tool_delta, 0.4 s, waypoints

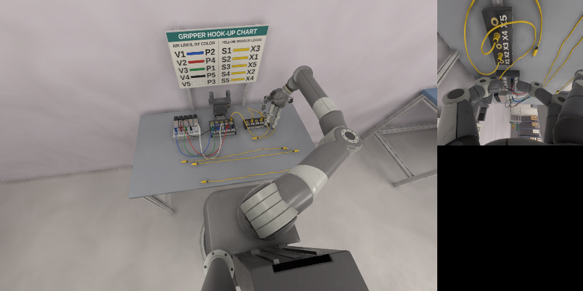R 283 743 697, -48 88 -2, 6 1 -100, 23, tips 0 -25 158, 30 125 157, 0 22 160, -30 124 157. Base. Camera 1763, 0 86 52, 100 0 0

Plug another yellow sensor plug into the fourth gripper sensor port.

R485541516488542471501t500500500i500500500m500500500r500500500 B500500500
